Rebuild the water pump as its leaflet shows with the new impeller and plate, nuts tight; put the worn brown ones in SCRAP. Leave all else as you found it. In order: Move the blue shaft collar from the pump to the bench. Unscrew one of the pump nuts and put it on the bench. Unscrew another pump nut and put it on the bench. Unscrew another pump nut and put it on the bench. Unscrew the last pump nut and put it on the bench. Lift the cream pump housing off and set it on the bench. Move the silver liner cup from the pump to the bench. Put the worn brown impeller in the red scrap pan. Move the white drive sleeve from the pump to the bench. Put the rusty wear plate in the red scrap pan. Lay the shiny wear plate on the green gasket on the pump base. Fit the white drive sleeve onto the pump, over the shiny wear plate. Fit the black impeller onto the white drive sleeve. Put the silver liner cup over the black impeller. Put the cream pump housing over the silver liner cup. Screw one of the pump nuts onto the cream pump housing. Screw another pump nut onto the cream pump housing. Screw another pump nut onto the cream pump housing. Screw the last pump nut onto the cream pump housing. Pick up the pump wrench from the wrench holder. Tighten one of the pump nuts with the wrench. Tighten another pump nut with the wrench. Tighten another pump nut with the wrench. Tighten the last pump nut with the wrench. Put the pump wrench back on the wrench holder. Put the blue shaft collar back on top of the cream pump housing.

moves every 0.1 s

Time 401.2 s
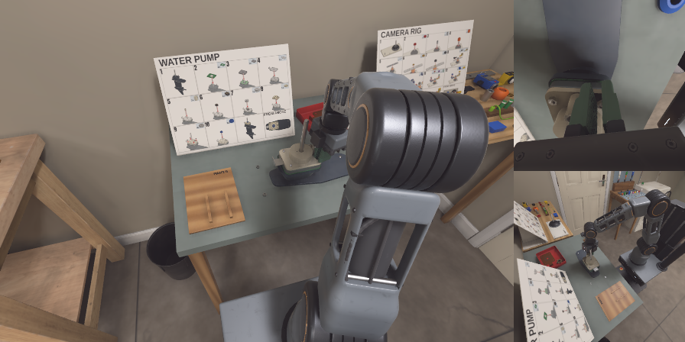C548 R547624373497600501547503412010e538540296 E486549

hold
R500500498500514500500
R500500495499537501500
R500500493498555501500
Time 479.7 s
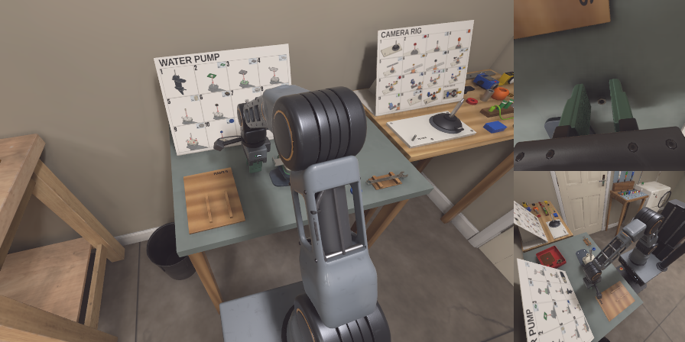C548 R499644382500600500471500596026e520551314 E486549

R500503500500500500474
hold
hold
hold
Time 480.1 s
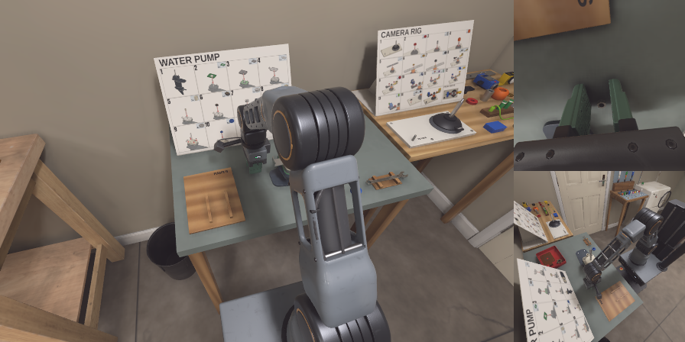C548 R499645382500600500471500596021e520551314 E486549

hold
hold
hold
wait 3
R500494500
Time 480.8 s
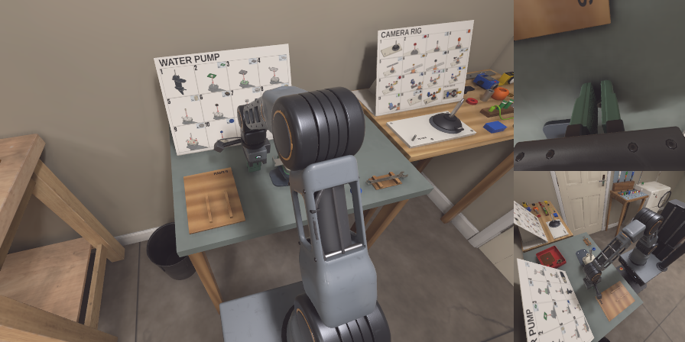C548 R499645382500600500471500596009e520551314 E486549

R501486500
R506472499500497500500
R512460499500494500500
R523454497500489500500
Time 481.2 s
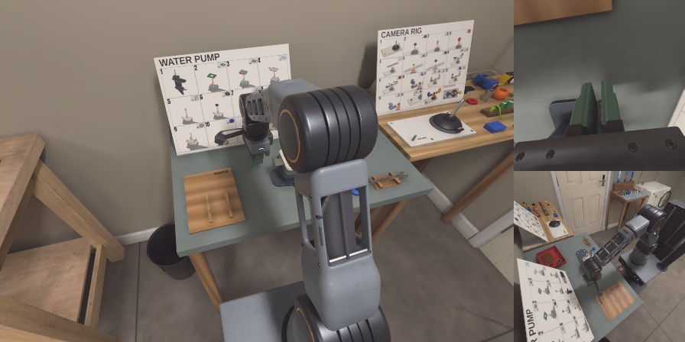C548 R501635382500600500467500594009e522547309 E486549

R532456495500485500500
R533466494499486500500
R528478495499489500500
R521495496499493500500
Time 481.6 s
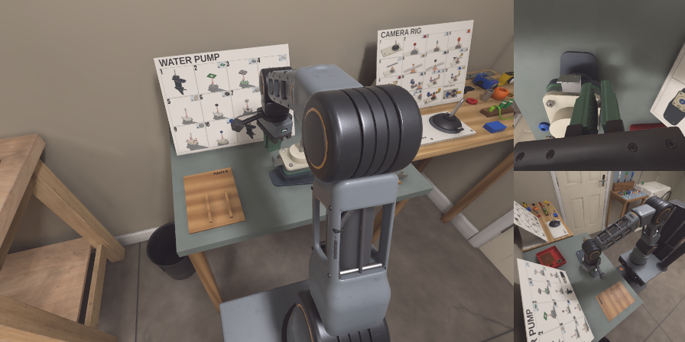C548 R513620380500600500450500587009e528542301 E486549

R516508496500496499500
R509512497
R503510499
R501506500
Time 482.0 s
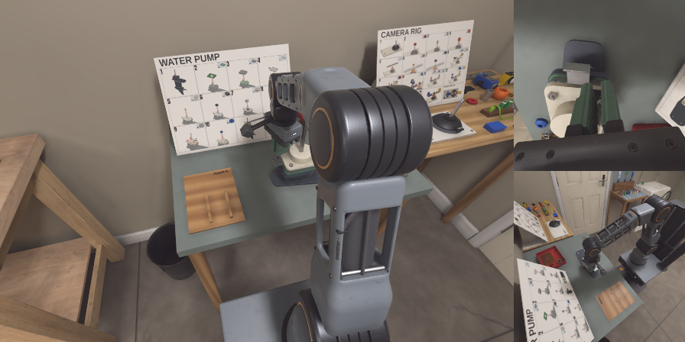C548 R518623378500600500447500585009e529542301 E486549

hold
R500501500
hold
R500501501500504501500
R499501503500523501500
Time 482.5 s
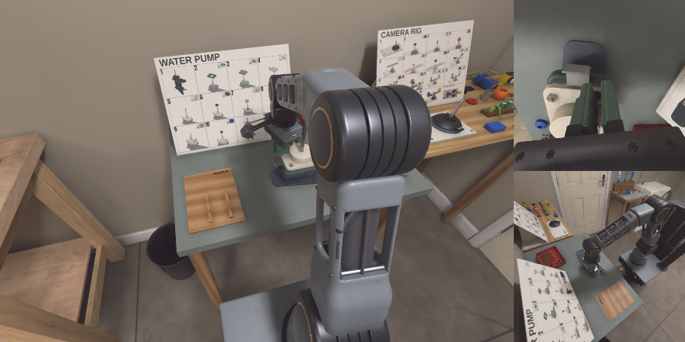C548 R518624378500600500449500586009e529542301 E486549

R498501505500544500500
R499501507500555500500
R500501507500557500500
R502501507500558500500
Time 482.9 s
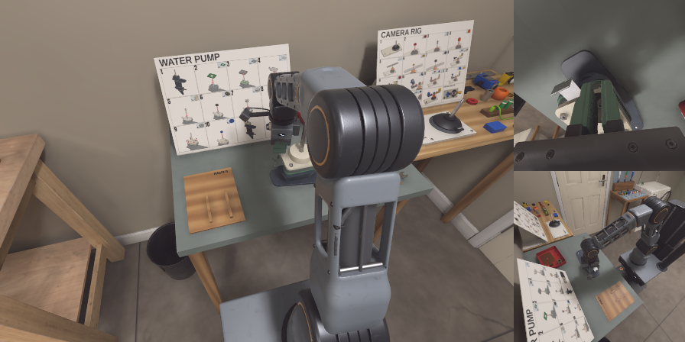C548 R517624381500600500516500599009e529543303 E486549

R503501507500558500500
R505501506500558500500
R505501505501556500500
R505501503501545500500
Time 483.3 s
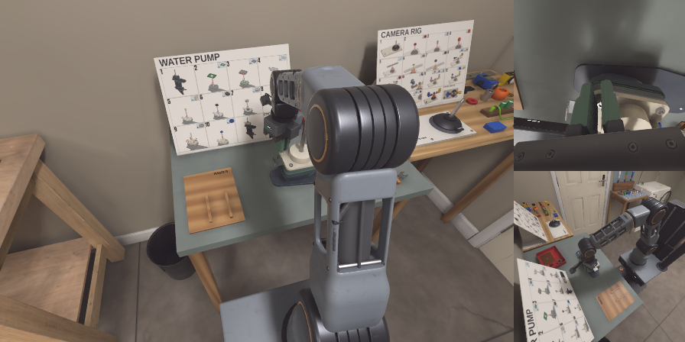C548 R519624383500600500584500555009e529544305 E486549

R504501502500532500500
R502501501500517500500
hold
hold
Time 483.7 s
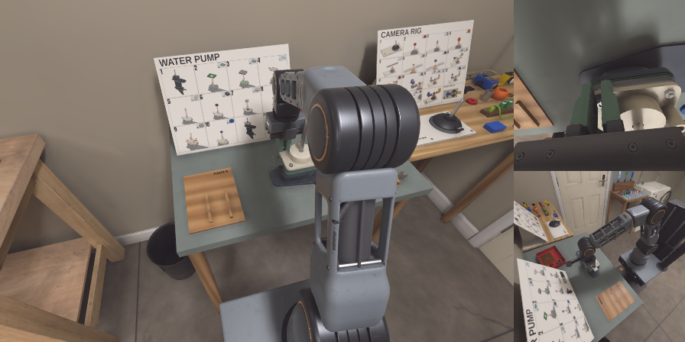C548 R520624384500600500596500527009e529544306 E486549

R500499500
R500498500
hold
hold
R500499500
R500500500
hold
hold
R500500500500500500510
R500500500500500500506
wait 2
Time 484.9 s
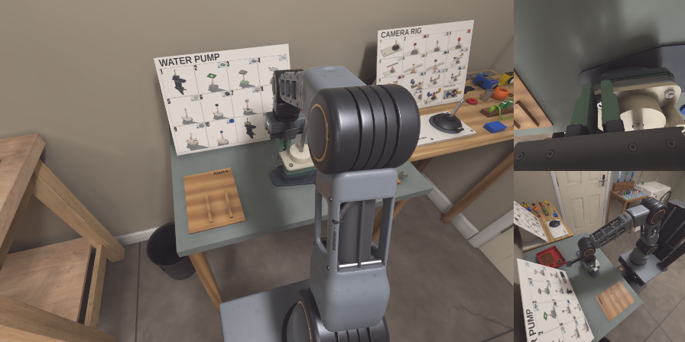C548 R520624384500600500596500528009e529544305 E486549

hold
hold
R499500500500487500500
R496500498500463500500
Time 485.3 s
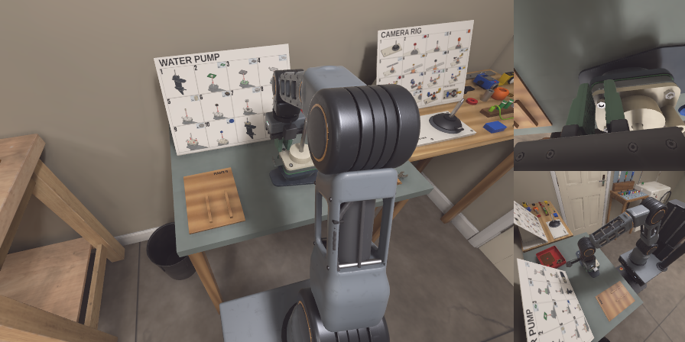C548 R520624384500600500594500534015e529544305 E486549

R494500496500445500500
R495500494500440500500
R497500494500439500500
R498500493500438500500
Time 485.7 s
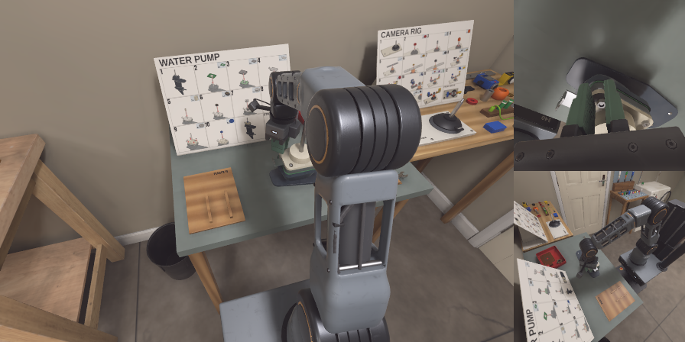C548 R518624382500600500539500592015e529544304 E486549

R499500493500438500500
R500500493500439500500
R502500493500443500500
R503500494500449500500
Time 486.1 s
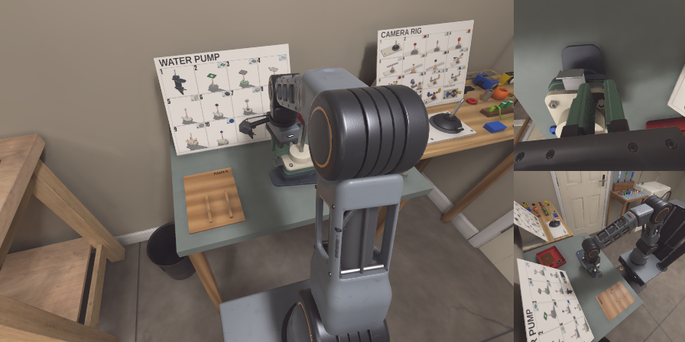C548 R518624379500600500454500589015e529542301 E486549

R503499496500464500485
R501500499500483500500
hold
hold
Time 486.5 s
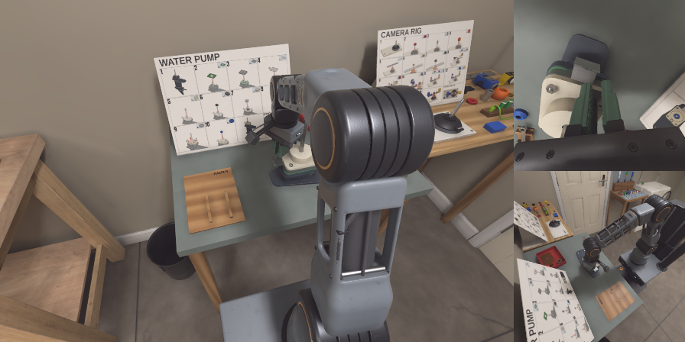C548 R518624378500600500428500569009e529542301 E486549

R500500500500500500500
hold
R499500502500513500500
R498500504500537500500
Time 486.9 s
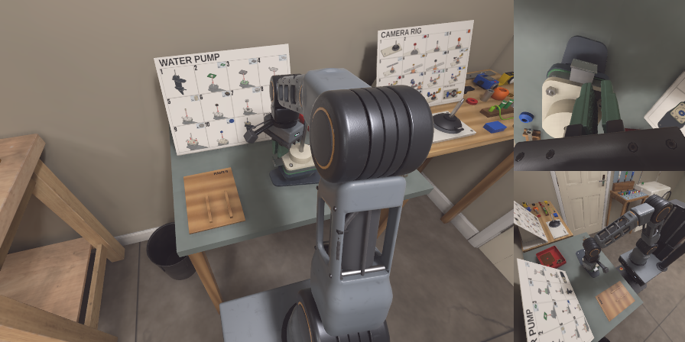C548 R518624378500600500438500579009e529542301 E486549

R497500506500554500500
R498500507500560500500
R500500508500561500500
R501500508500562500500
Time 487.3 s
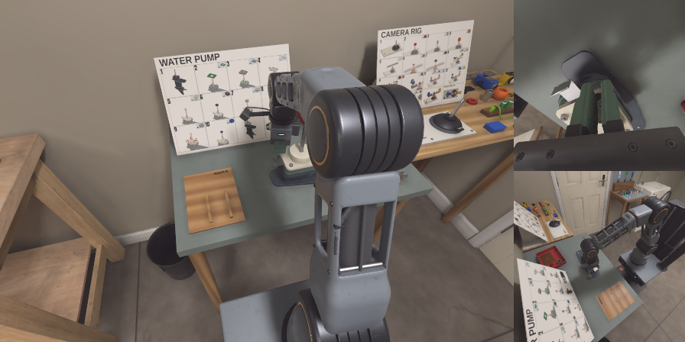C548 R517624381500600499520501598009e529543303 E486549

R503500507500562500500
R505500506501561500500
R505500505501557500500
R506500504500551500500
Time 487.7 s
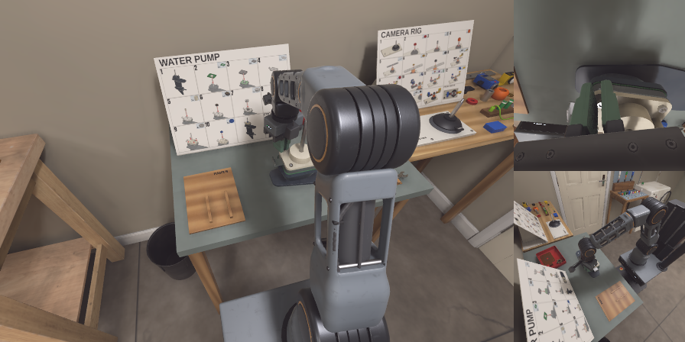C548 R519624383500600500587500549009e529544305 E486549

R504500502500536500510
R502500501500517499506
hold
R500500500500500500500
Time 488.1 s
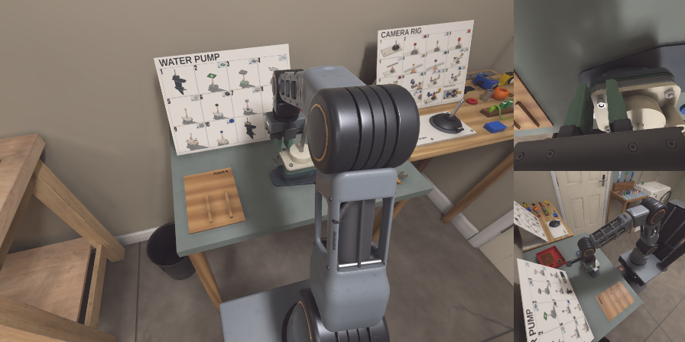C548 R520624384500600500596500527016e529544306 E486549

R499500499500486500500
R496500498500463500500
R494500496500445500500
R494500495500439500500
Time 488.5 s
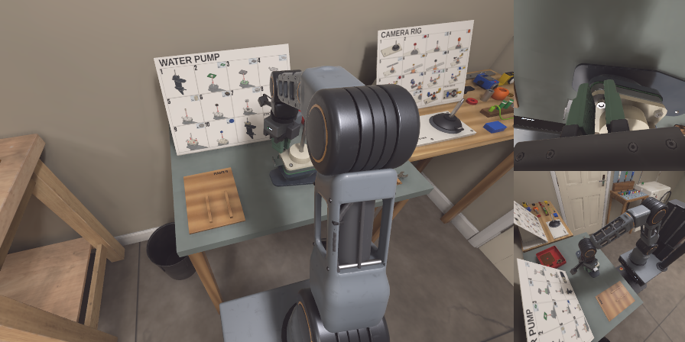C548 R518624383500600500566500575015e529544305 E486549

R496500494500439500500
R498500493500439500500
R499500492500438500500
R501500492500438500500
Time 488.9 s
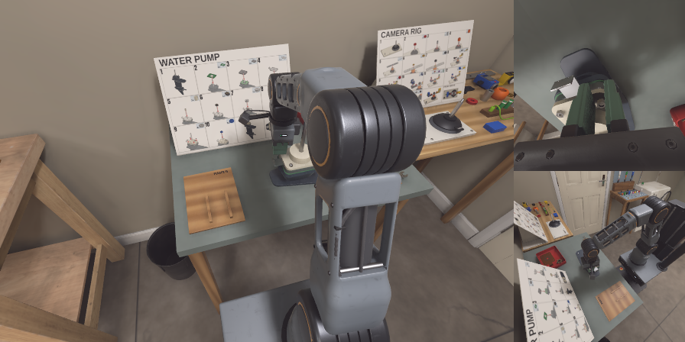C548 R517624380500600500484500599015e529543303 E486549

R502500493500442500500
R503500495500450500500
R502500497500464500485
R501500498500483500500
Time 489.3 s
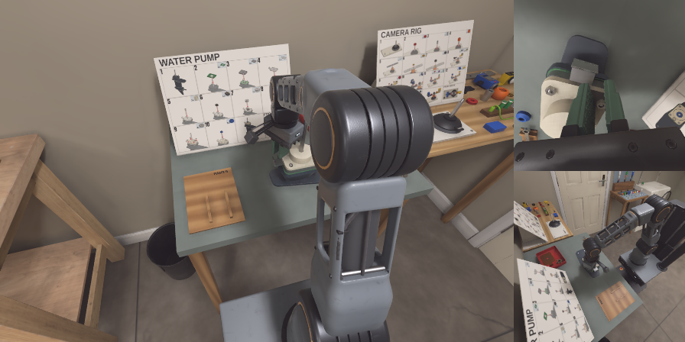C548 R518624378500600500428500570015e529542301 E486549

hold
hold
hold
hold
